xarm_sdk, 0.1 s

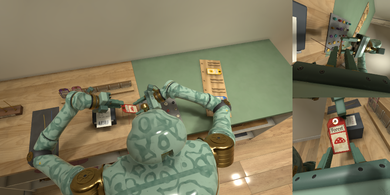R 438 -2 125, -1 86 -52, 100 1 -1, 49. L 458 80 171, 1 -82 -57, 1 -57 82, 20. Base. Camera 20 85 964, 48 -15 -86, -27 -96 2
right.set_servo_cartesian([438.1, -2.2, 125.2, -179.0, -58.9, 89.6])
right.set_gripper_position(376)
left.set_servo_cartesian([458.0, 80.4, 171.3, 125.0, 0.1, 0.5])
left.set_gripper_position(155)
base.move(0.0, 0.0, 0.0)

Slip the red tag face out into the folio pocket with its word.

right.set_servo_cartesian([438.3, -2.1, 125.3, -179.0, -58.8, 89.6])
right.set_gripper_position(307)
left.set_servo_cartesian([457.3, 68.9, 162.8, 125.0, 0.0, 0.5])
